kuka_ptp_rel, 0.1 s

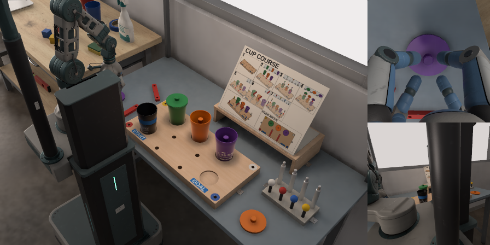R joints 29 52 5 147 0 28 -8, 239 -305 28, 0 0 -100, 28 -96 0, 44, tips 0 -30 158, 31 0 158, 0 33 158, -32 0 158. Torso joints 593. Base. Camera -1179 444 1226, 56 -48 -68, -65 -76 0

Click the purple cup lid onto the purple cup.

PTP_REL {A1 0.04, A2 -0.03, A3 -0.06, A4 0.06, A5 0.00, A6 -0.01, A7 0.00}
GRIP(40.1)
SET_thumb({thumb_x 0.0, thumb_y -3.1, thumb_z 1.0})
SET_index({index_x 2.5, index_y 0.0, index_z 2.0})
SET_middle({middle_x 0.0, middle_y 1.5, middle_z 2.0})
SET_ring({ring_x -1.8, ring_y 0.0, ring_z 1.7})
